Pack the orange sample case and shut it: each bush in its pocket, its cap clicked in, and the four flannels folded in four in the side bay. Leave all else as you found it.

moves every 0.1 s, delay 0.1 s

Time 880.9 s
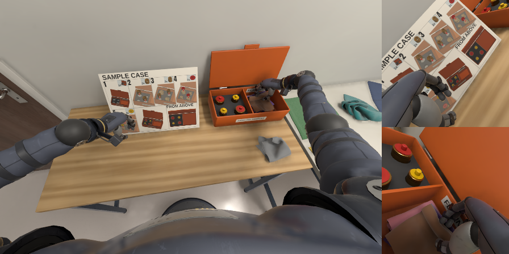C558 R599652397494600507434491575028t515526624i523568625m506570625r490541565l478539559e598590305 L438630327502600508470509405028t515475624i523432626m506431625r490460566l478461559e370578246 E492558

Rt501505499i500498499m500501500
Rt501512497i500494499m500496499r500500498l501500498
Rt502518495i499491498m500492498r500500497
Rt501516495m499492498l501501497
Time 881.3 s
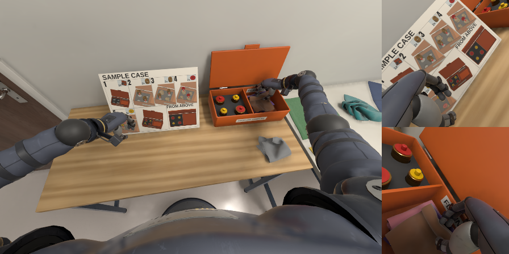C558 R599652397494600507434491575018t516533623i524564624m506568624r490541565l479539558e598590305 L438630327502600508470508405028t515475624i523432626m506431625r490460566l478461559e370578245 E492558

Rt500507498i499496499m500496499r500500497
Rt499495502i500502501m500501501r500500497l501500498
Rt499490504i501504502m500504502l500500498
R500500499i501503501r500501498l500500498
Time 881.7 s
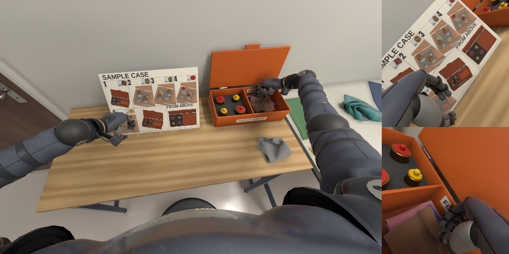C558 R599652397494600506435491575006t516541621i523560624m506563623r490541561l479540555e598590305 L438630327502600508470508405028t515475624i523432626m506431625r490460566l478461559e370578245 E492558

R500500500t499490503i501504501m500501502r500500501l500500501
R500496500500501500500t499490502i500505501m500502501r500500502
R499490500500503500500
R500486499501504500500t500496500i500503500r500500502l500500502
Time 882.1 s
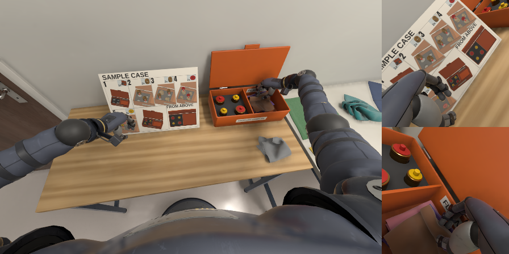C558 R599651397494600506435491576022t515529625i524566626m506566626r491541562l479540556e599591303 L438630327502600508470508405028t515475624i523432626m506431625r490460566l478461559e370578245 E492558

R500483498501505501500r500500502
R501483497501506501500l500500502
R500483495500507500500r499500502l500500502
R501484489500510500500r499500502
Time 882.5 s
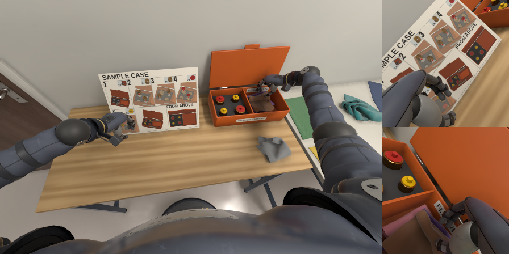C558 R599644396494599508442490581026t515527624i524568625m506567625r491541564l479540558e604593297 L438630327502600508470508405028t515475624i523432626m506431625r490460566l478461559e370578245 E492558

R501483482500513500500e525505468
R502484479500514500500r500500501l500499501e526502466
R501484479500514501500
R500486482500512501500
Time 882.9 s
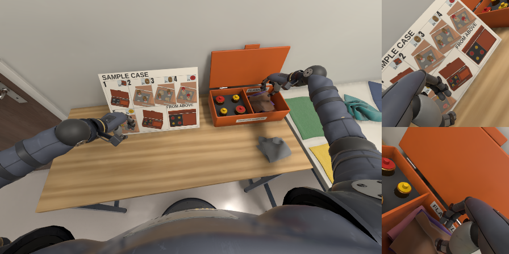C558 R600637389496600509458490590026t515527624i524568625m506567625r490540566l478539560e614594284 L438630327502600508470508405028t515475624i523432626m506431625r490460566l478461559e370578245 E492558

R500489487500510501500
R500494492500506500500
hold
hold
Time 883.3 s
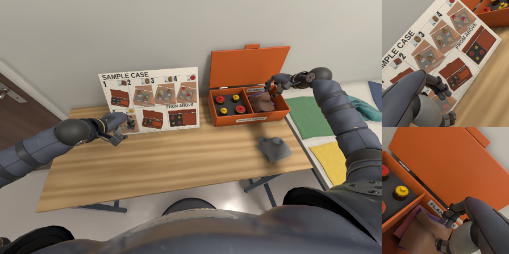C558 R600633384497599510469490595026t515527624i524568625m506567625r490540566l478539560e618594278 L438630327502600508470508405028t515475624i523432626m506431625r490460566l478461559e370578245 E492558

R500500500
hold
Rt508503500i501507501m500502501
Rt532517496i502524500m500512503r500498509l500500502
Rt549537482i503551491m500544502r498512539l499502521
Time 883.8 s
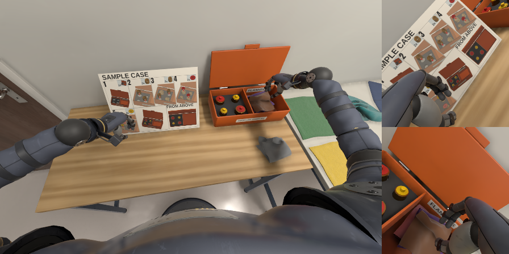C558 R600633384497599510469490595027t519528624i524571626m506568626r490540566l478539560e618594278 L438630327502600508470508405028t515475624i523432626m506431625r490460566l478461559e370578245 E492558

Rt544553466i502560478m499573485r494558553l491531543
Rt516559456i501550473m498569475r493601524l483568534
Rt491546464l482580504
Rt490524480i500511490m499515487
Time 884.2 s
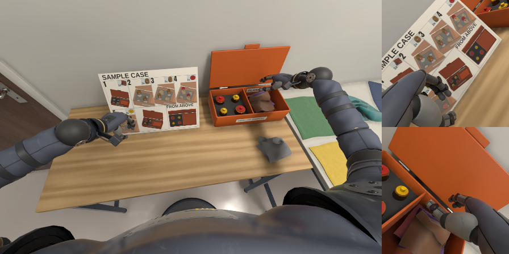C558 R600633384497599510469490595038t570587586i527637604m505644612r483614618l467584605e618594278 L438630327502600508470508405028t515475624i523432626m506431625r490460566l478461559e370578245 E492558

Rt492507496i498497503m500500499
Rt498491507i492471522m499474516r501488508l500502498
Rt492477513i490438529m499422515r503444516l504471516
Rt482463511i493419520m501400479r506409490l512432507
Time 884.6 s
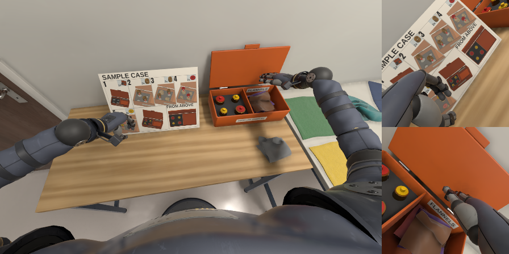C558 R600633384497599510469490595018t557598580i522627613m504636616r483631609l460620589e618594278 L438630327502600508470508405028t515475624i523432626m506431625r490460566l478461559e370578245 E492558

Rt469455500i498436506m503425455r506420457l516423477
Rt471464494i500465497m502468458r506457452l512448460
Rt481478496i500490498m501494483r502491471l507483465
Rt491490498i500497499m500498493r500499490l503499485
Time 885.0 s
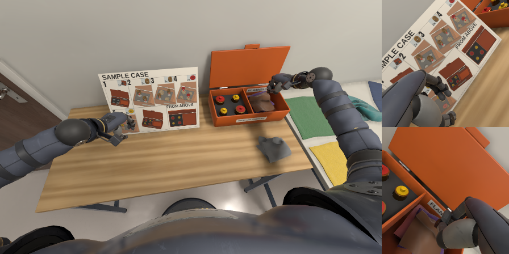C558 R600633384497599510469490595000t527550584i517553626m506545580r490541574l476538569e618594278 L438630327502600508470508405028t515475624i523432626m506431625r490460566l478461559e370578245 E492558

Rt498497499r500500494l501501494
R500504500502501501500t498498497i501495499
R500509500505502502500
R499516500508504502500
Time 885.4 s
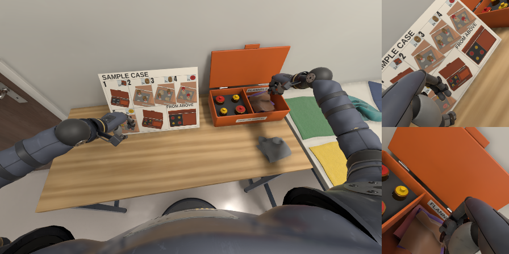C558 R600634384496599512470488595000t522545581i517550625m506543575r490541566l478539560e618595277 L438630327502600508470508405028t515475624i523432626m506431625r490460566l478461559e370578245 E492558

R500520500511505503500
R500525499513506503500
R500526499513506503500
R499526500511505503500
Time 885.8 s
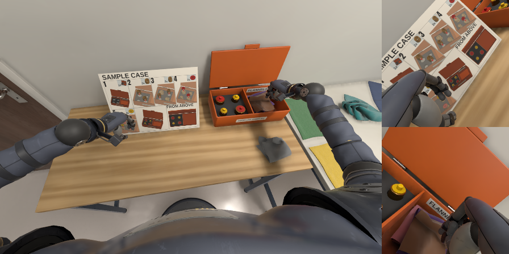C558 R600643385494596528478471593000t521544580i518547624m506543575r490540566l478539560e615602269 L438630327502600508470508405028t515475624i523432626m506431625r490460566l478461559e370578245 E492558

R500524502509503502500
R499522504507502501500
R499520505505501501500
R499515507504500501500
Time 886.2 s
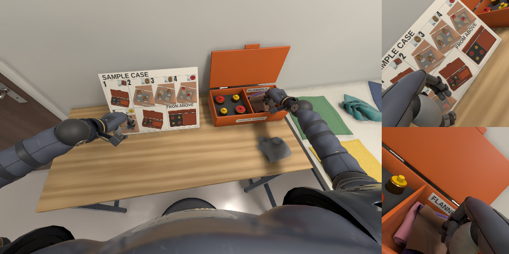C558 R599653386492591540483460590000t521544580i518547624m506543575r490540566l478539560e611607268 L438630327502600508470508405028t515475624i523432626m506431625r490460566l478461559e370578245 E492558

R500508509504500500500
R498503509503500500500
R498499510502500501500
R498498510502500501500
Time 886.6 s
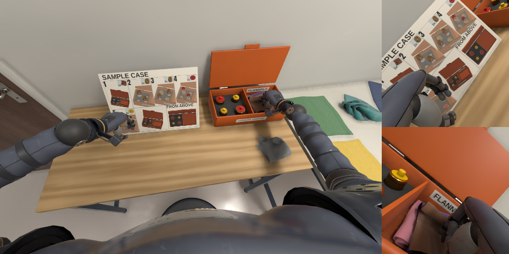C558 R599656390492589544483455588000t521544580i518547624m506543575r490540566l478539560e609607271 L438630327502600508470508405028t515475624i523432626m506431625r490460566l478461559e370578245 E492558

R499497511502500500500
R499498507
R500498503
hold
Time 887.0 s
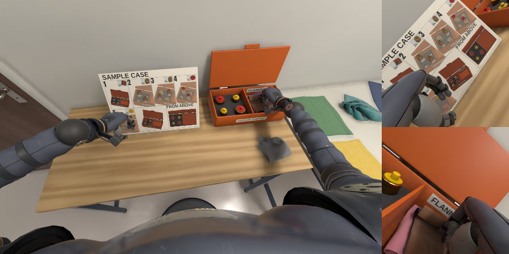C558 R598655394491589546483454587000t521544580i518547624m506543575r490540566l478539560e608607274 L438630327502600508470508405028t515475624i523432626m506431625r490460566l478461559e370578245 E492558

hold
R499498504
R499496508
R498495509
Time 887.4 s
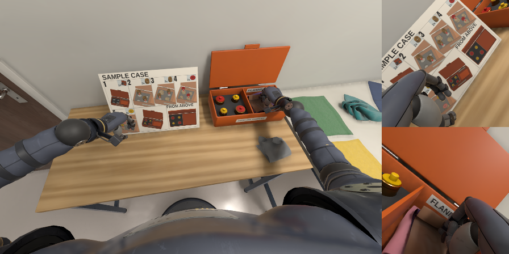C558 R598654395491588546483453587000t521544580i518546624m506543575r490540566l478539560e607607275 L438630327502600508470508405028t515475624i523432626m506431625r490460566l478461559e370578245 E492558

R499495509
R499496510499500500500
R498495511498500500500
R498498511497500499500
